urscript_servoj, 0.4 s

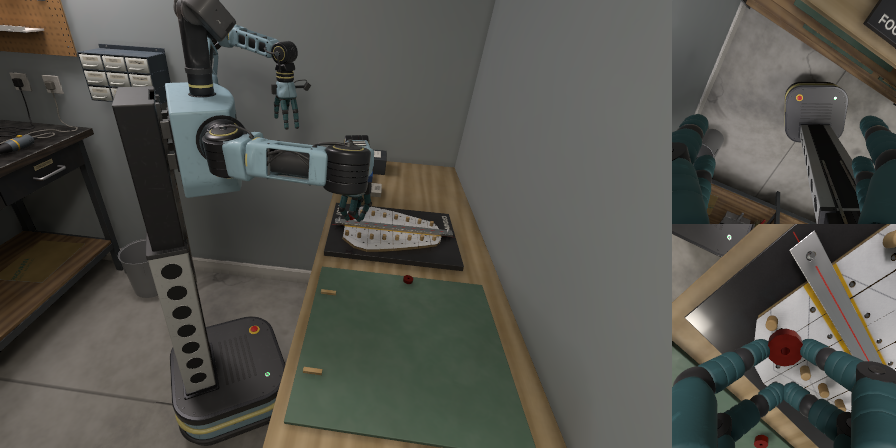R joints 95 47 -104 112 -95 82 -140, 439 -180 102, 3 -8 -100, 90 43 -1, 20, tips 19 -17 130, 19 19 131, -19 6 127, -19 -6 127. L joints -10 128 32 128 -49 80 -41, 342 228 293, 0 0 -100, 0 -100 0, 112, tips 19 66 131, 19 -66 131, -19 -66 131, -19 66 131. Torso joints 745. Base. Camera -20 -1023 678, 36 77 -54, 92 -39 5
servoj([1.6541, 0.8240, -1.8235, 1.9580, -1.6587, 1.4333, -2.4433]) # right
rq_move(209) # right
set_thumb([0.019, -0.017, 0.130]) # right
set_index([0.019, 0.019, 0.131]) # right
set_middle([-0.019, 0.006, 0.127]) # right
set_ring([-0.019, -0.006, 0.127]) # right
servoj([-0.1700, 2.2380, 0.5541, 2.2402, -0.8629, 1.3984, -0.7150]) # left
rq_move(0) # left
set_thumb([0.019, 0.066, 0.131]) # left
set_index([0.019, -0.066, 0.131]) # left
set_middle([-0.019, -0.066, 0.131]) # left
set_ring([-0.019, 0.066, 0.131]) # left
set_torso([0.745])
set_base([0.000, 0.000, 0.0000])

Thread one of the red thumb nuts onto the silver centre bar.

servoj([1.6292, 0.6112, -1.8321, 1.8898, -1.6770, 1.3687, -2.7993]) # right
rq_move(242) # right
set_thumb([0.019, -0.003, 0.125]) # right
set_index([0.019, -0.005, 0.121]) # right
set_middle([-0.019, -0.003, 0.122]) # right
set_ring([-0.019, 0.002, 0.122]) # right
servoj([-0.1699, 2.2370, 0.5539, 2.2414, -0.8628, 1.3972, -0.7144]) # left
